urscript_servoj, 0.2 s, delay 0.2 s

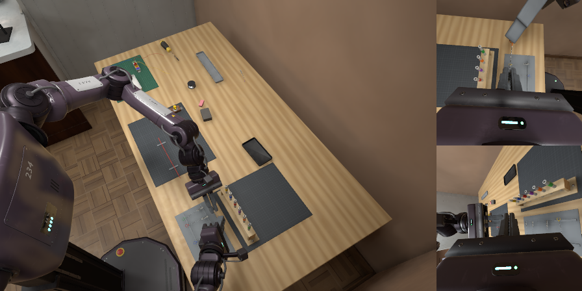R joints 10 11 -10 90 -67 -22 81, 505 6 1026, 29 81 -51, 19 -57 -80, 1. L joints 47 48 -72 97 -44 -6 49, 486 67 985, 20 -60 -78, -95 -31 0, 5. Torso joints 915. Base. Camera 488 -292 1905, 5 55 -83, 99 -16 -5
servoj([0.1692, 0.1932, -0.1756, 1.5632, -1.1677, -0.3882, 1.4149]) # right
rq_move(253) # right
servoj([0.8178, 0.8322, -1.2614, 1.6901, -0.7615, -0.1023, 0.8496]) # left
rq_move(243) # left
set_torso([0.915])
set_base([0.000, 0.000, 0.0000])

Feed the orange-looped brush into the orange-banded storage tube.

servoj([0.1696, 0.1935, -0.1752, 1.5636, -1.1692, -0.3882, 1.4166]) # right
rq_move(255) # right
servoj([0.8173, 0.8345, -1.2605, 1.6909, -0.7623, -0.1000, 0.8497]) # left
rq_move(195) # left
set_base([0.000, 0.000, 0.0001])
